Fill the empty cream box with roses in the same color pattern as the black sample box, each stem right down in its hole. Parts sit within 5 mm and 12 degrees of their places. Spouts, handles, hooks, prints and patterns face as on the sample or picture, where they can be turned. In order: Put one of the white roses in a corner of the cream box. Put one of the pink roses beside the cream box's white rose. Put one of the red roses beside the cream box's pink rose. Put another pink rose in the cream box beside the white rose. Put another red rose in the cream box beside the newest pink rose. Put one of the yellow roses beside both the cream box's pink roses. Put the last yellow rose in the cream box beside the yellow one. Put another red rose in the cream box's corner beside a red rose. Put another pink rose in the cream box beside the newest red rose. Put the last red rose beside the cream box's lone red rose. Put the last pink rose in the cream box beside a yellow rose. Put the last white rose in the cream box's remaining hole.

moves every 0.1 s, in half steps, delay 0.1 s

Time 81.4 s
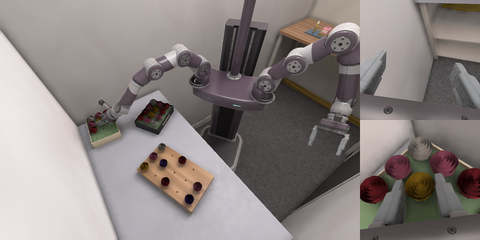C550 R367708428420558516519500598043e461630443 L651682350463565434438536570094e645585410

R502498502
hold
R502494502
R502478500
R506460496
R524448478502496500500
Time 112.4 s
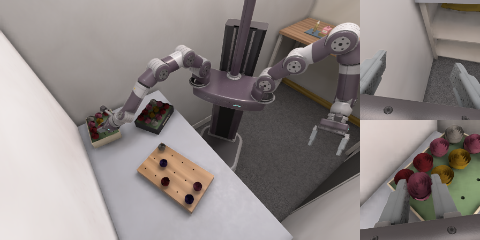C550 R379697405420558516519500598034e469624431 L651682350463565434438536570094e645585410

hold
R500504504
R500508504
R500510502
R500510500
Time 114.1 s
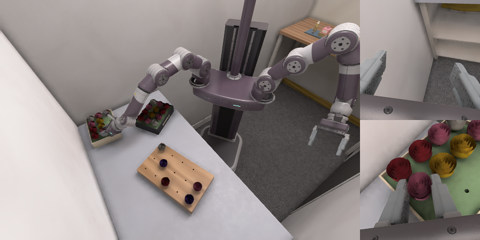C550 R379706406420558516520500598034e468630430 L651682350463565434438536570094e645585410

R500510502
R500510502
R500498502
hold
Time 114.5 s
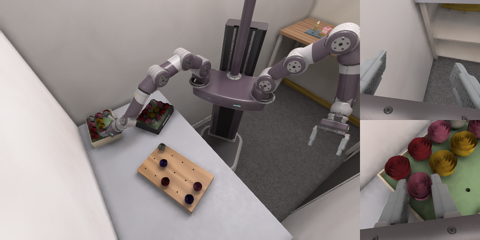C550 R378708406419557516519500598034e467631430 L651682350463565434438536570094e645585410

R500498502
hold
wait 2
R500498500500500500510
hold
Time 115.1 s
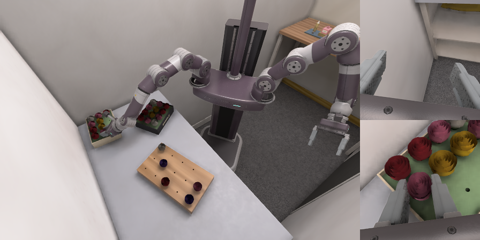C550 R378708406420557516519500598034e467631430 L651682350463565434438536570094e645585410

hold
hold
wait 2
R502478502
R506458498
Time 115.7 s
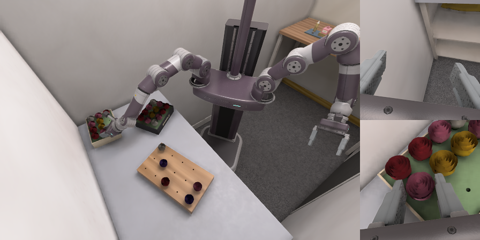C550 R379707406420558516519500598044e467631430 L651682350463565434438536570094e645585410

R526448482500496500500
R548452464500492498508
R568462448500488498500
R578474438500486500500
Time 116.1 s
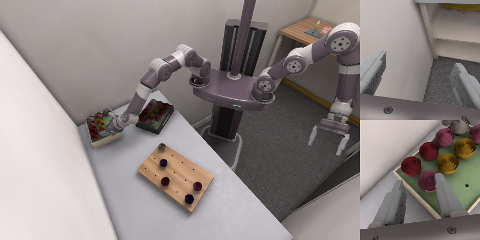C550 R385697400419558513515500599052e472623429 L651682350463565434438536570094e645585410

R584482436500482500500
R586488434500478500500
R586492432500476498500
R586494432500476498500
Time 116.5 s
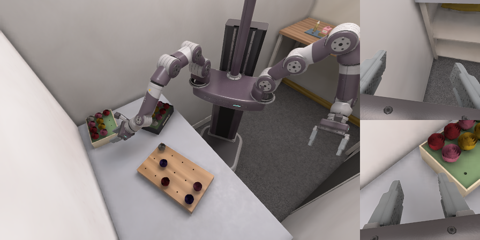C550 R404694385418557501501499600052e482616426 L651682350463565434438536570094e645585410

R586496432500474498500
R586496432500474500500
R586498432500472500500
R586500432500472498500
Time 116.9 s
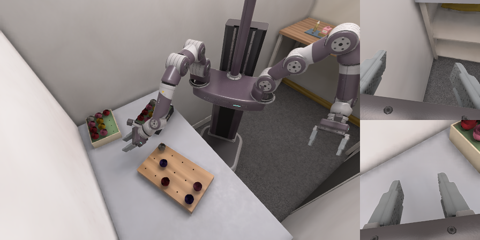C550 R422693370419557486482499598052e492613423 L651682350463565434438536570094e645585410

R586500432500472498500
R586502432498472498500
R586502432498474498500
R586502432500474500500
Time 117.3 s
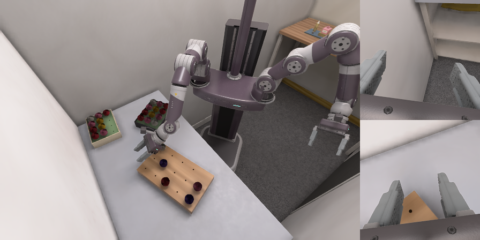C550 R440693355424558470463499593052e501612420 L651682349463565434438536570094e645585410

R586504432500476500500
R584506434500478498500
R578508438500480498500
R570508446498484500500
